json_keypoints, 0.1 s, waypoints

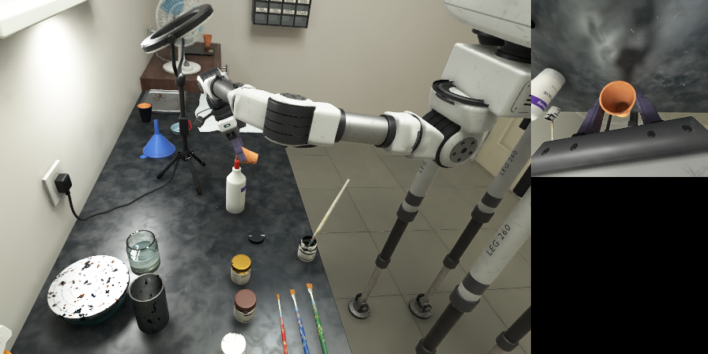R 669 -243 66, -40 25 -88, -6 -97 -25, 52. Camera 720 575 577, -13 -80 -58, -99 9 9
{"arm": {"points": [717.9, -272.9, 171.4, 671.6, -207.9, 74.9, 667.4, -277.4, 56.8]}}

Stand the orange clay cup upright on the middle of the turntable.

{"arm": {"points": [717.3, -273.0, 172.7, 670.6, -210.7, 75.5, 666.7, -275.0, 58.9]}}
